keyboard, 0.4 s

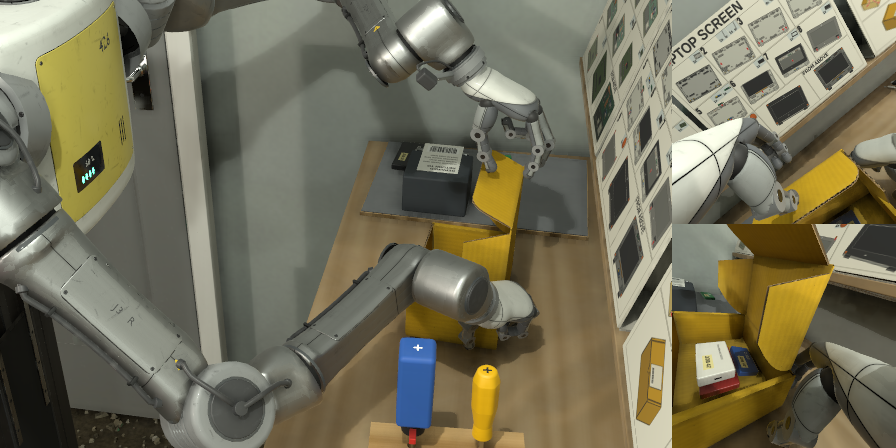R 221 843 1042, -6 94 34, 91 -9 41, 55, tips 13 16 134, 25 86 135, 6 87 135, -11 44 71. L 249 618 1148, 9 100 -2, -96 9 27, 38, tips 14 -23 134, 26 -77 136, 7 -78 135, -10 -43 71. Base. Camera 880, 0 53 85, 100 1 0

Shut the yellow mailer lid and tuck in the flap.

R> x1 L> d5 f32 i1 j6
